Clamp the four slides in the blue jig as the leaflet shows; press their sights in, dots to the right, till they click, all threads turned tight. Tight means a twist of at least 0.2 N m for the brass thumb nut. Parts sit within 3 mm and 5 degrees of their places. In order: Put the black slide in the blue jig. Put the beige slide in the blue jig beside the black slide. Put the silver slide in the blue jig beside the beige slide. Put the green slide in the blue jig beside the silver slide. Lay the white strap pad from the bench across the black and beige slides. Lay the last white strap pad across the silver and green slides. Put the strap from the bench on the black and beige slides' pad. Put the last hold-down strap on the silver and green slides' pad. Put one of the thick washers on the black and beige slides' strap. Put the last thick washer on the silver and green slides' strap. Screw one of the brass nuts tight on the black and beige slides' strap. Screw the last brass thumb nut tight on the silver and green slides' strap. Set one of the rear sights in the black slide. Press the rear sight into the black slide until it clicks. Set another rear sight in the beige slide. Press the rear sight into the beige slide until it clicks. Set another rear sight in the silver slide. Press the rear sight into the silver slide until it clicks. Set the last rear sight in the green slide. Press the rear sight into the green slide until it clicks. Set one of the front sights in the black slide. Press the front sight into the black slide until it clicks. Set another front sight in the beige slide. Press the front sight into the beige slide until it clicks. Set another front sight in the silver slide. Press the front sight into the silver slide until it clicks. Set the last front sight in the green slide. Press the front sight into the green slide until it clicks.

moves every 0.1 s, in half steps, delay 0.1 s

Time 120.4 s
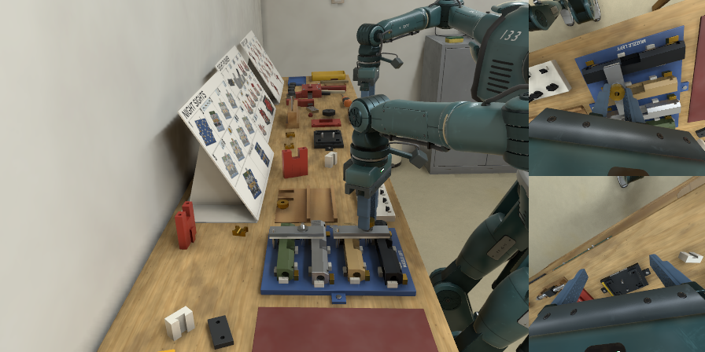C524 R574600593501600501465501406110e640535627 L542613442500600500445500417024e578546378

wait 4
L500496500
hold
hold
L500496500500500500510
L500496500500500500509
hold
hold
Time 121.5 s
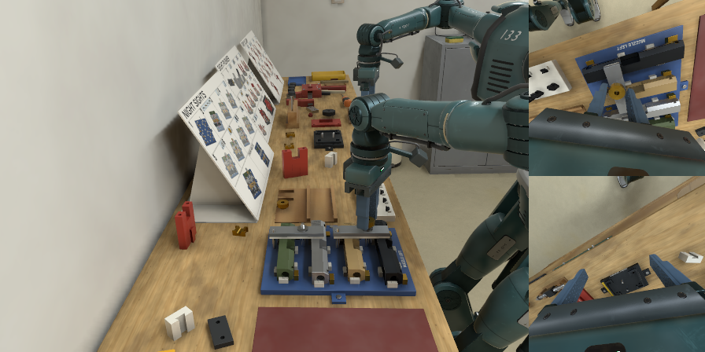C524 R574600593501600501465501406110e640535627 L542612443500600500445500417033e579545378

L500502500500476500500
L500502500500434500500
L500500500500404500500
L500500500500396500500e502498498
Re502506502 L500500500500394500500
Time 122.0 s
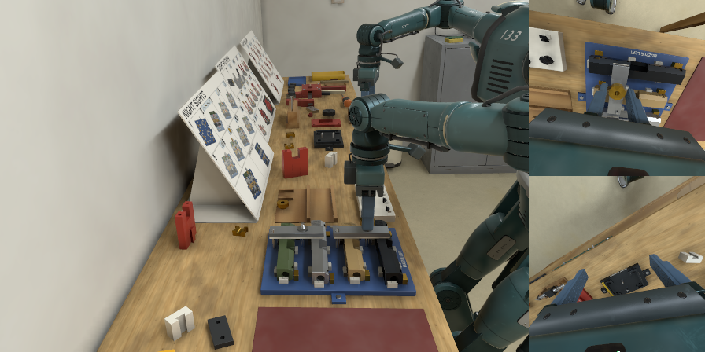C524 R574600593501600501465501406110e640535627 L542613442500600500512500401033e579546378

L500500500500394500500e502498498
L500500500500394500500
L500500500500394500500
L502502500500394500500
L500500500500394500500e500498498
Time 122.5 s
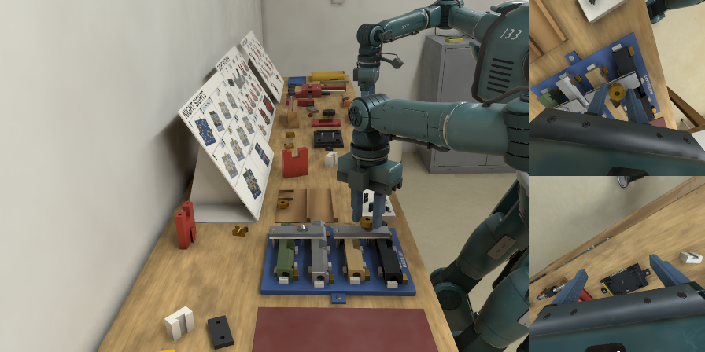C524 R574600593501600501465501406110e640536627 L542613442500600500584500446033e579546378

L500500500500394500500
L500500500500394500500
L500500500500394500500
L500500500500394500500e500498498
L500500500500394500500
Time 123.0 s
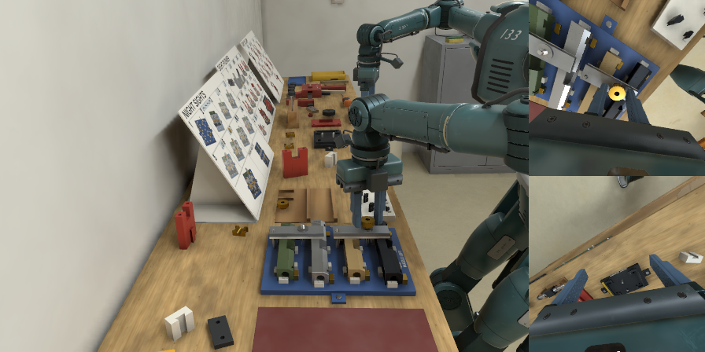C524 R574600593501600501465501406110e640536627 L542613442501600500587500549033e579546378

L500498500500394500500
L500500500500394500500
L500500500500392500500
L500500500500392500500e498496500
L500500500500394500500
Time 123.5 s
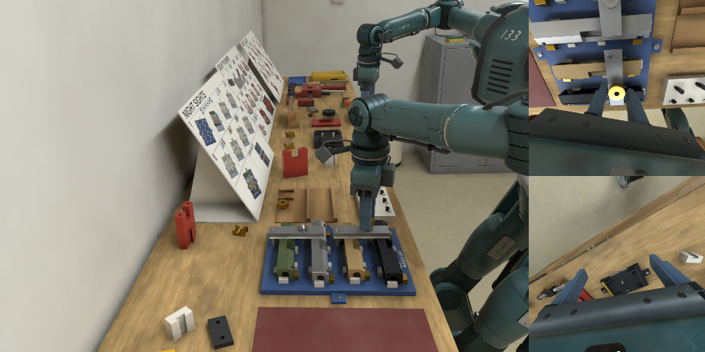C524 R574600593501600501465501406110e640536627 L542613442500600500517500599033e579547377

L500500500500394500500
L500500500500394500500
L500500500500394500500
L500500500500394500500e498496500
L500500498500394498500
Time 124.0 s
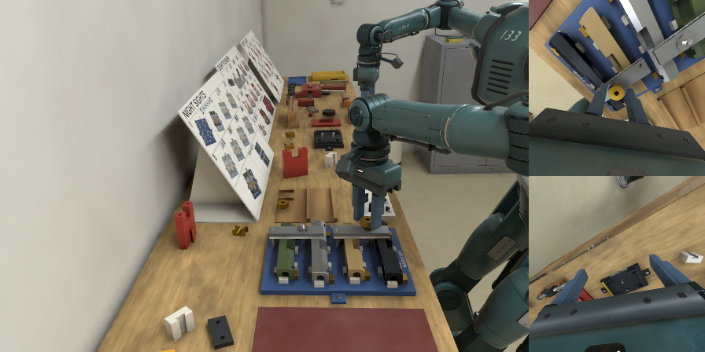C524 R574600593501600501465501406110e640536627 L542613442500600500421500561033e579547377

L500500500500394500500
L500500500500394500500
L500500500500394500500
L500500500500418498467
L500502500500460498500
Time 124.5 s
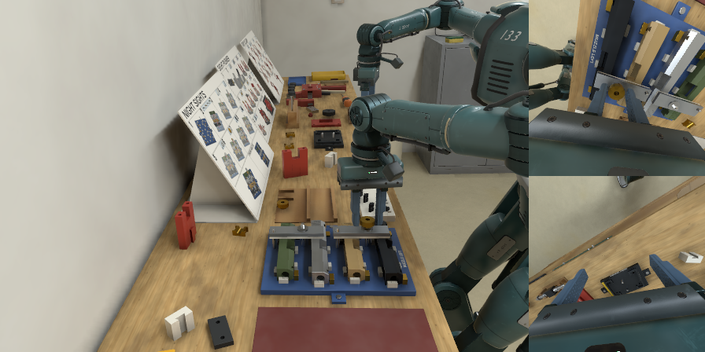C524 R574600593501600501465501406110e640536627 L542613442500600500401500484031e579548377

L500502500500490500500
hold
L498502500500524500500
L498502500500570500500e498494500
L500502500500602502500
